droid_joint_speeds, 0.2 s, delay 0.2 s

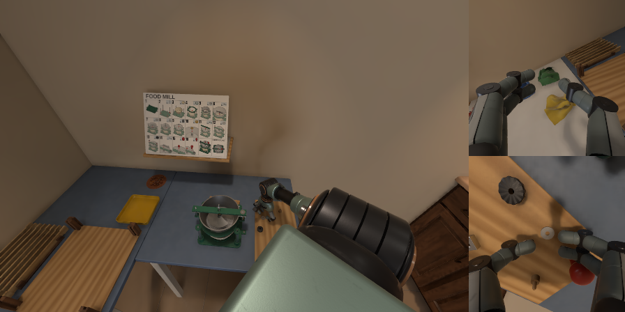R joints -2 39 58 45 -65 -11, 339 -564 35, -1 0 -100, 98 -18 -1, 28, tips 0 -23 129, 12 22 130, -12 22 131. L joints -17 11 128 -31 -52 108, 508 366 364, 84 43 -34, 29 -87 -39, 32, tips 0 25 145, 12 -24 147, -12 -24 147. Torso joints 925. Base. Head -48 40. Camera 108 -65 896, 51 -57 -64, -75 -66 0

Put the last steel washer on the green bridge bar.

[0.14, -0.09, -0.27, -0.05, 0.11, -0.13, 0.78, 0.000, 0.000, 0.000, 0.000, 0.000, 0.000, 0.000, 0.000, 0.000, -0.01, 0.00, 0.01, 0.00, 0.00, 0.00, 0.74, 0.000, 0.000, 0.000, 0.000, 0.000, 0.000, 0.000, 0.000, 0.000, 0.000, 0.000, 0.000, 0.00, 0.00, 0.00]
